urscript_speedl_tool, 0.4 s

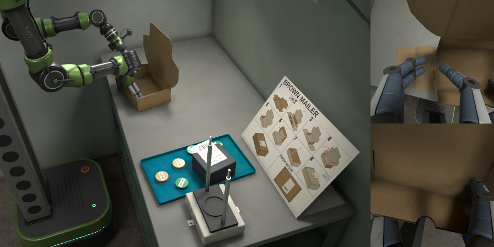R -257 999 1345, 7 99 11, 75 2 -66, 126, tips 0 -76 145, 12 78 145, -12 83 142. L -260 900 1505, 41 87 26, 47 5 -88, 26, tips 0 22 146, 12 -21 146, -12 -21 146. Base. Camera 1814, 0 66 75, 100 0 0

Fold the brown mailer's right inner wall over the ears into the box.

speedl(in_tool([0.000, 0.001, 0.000, 0.00, 0.00, 0.00]), a=5) # right
rq_move(7) # right
set_thumb([0.000, 0.001, 0.003]) # right
set_index([0.000, -0.010, 0.000]) # right
set_middle([0.000, -0.023, 0.005]) # right
speedl(in_tool([-0.002, -0.043, -0.003, 0.00, 0.00, 0.00]), a=5) # left
rq_move(181) # left
set_thumb([0.000, 0.021, 0.001]) # left
set_index([0.000, -0.023, 0.000]) # left
set_middle([0.000, -0.022, 0.001]) # left
set_base([0.000, 0.000, 0.000])
